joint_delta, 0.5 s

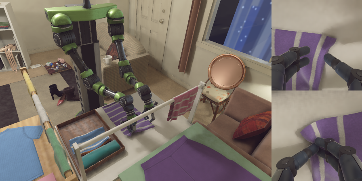R joints -16 37 60 -16 -56 -156, 741 -60 40, 5 0 -100, -100 7 -5, 0, tips 0 -4 146, 12 5 147, -12 5 148. L joints -12 34 67 -11 -59 -165, 740 98 61, 7 0 -100, 100 2 7, 25, tips 0 22 145, 12 -21 147, -12 -20 147. Torso joints 551. Base. Camera 1386 -563 1004, -63 50 -59, 60 80 5

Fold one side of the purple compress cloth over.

R506564365509533504501t500522487i500482491m500480490 L506579347512528500514t500507500i500493500m500493500 B500500500
